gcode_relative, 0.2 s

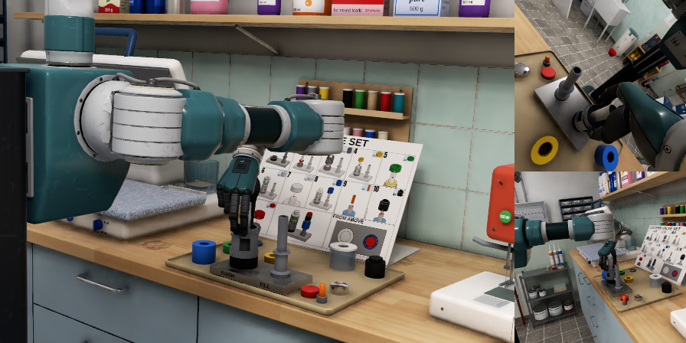R 484 -10 109, 2 0 -100, -92 -39 -2, 46, tips 16 13 125, 23 74 125, 6 74 124, -10 43 56, -22 41 51. Base. Camera -619 -880 469, 78 60 -17, 61 -79 4

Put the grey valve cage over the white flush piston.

G91 G1 X-0.8 Y0.1 Z0.7 A-0.1 B0.0 C-20.4 S31.2
M100 (thumb) -1.2 -0.3 -0.5
M100 (index) 0.9 1.0 0.0
M100 (middle) -0.9 1.7 0.4
